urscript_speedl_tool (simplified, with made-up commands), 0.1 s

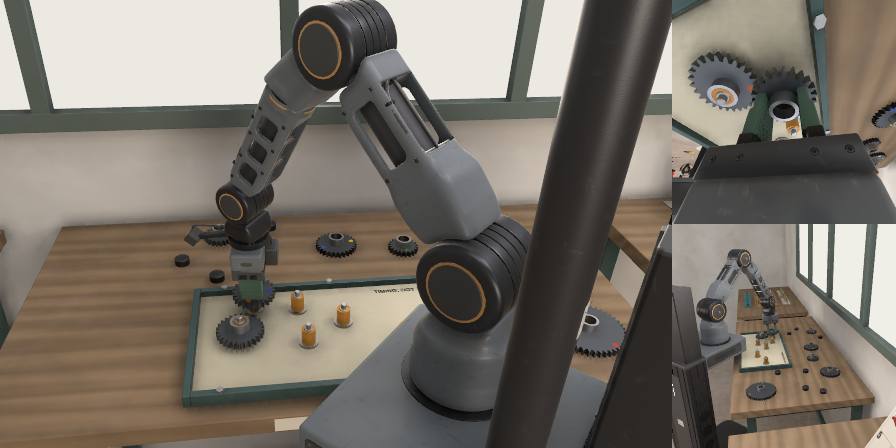R -135 640 867, 1 100 10, 0 -10 100, 32. Base. Camera 710, 1 51 86, 100 -2 0

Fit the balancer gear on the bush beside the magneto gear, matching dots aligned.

speedl(in_tool([-0.002, 0.016, 0.005, 0.00, 0.00, 0.00]), a=5)
rq_move(254)
set_base([0.000, 0.000, 0.00])
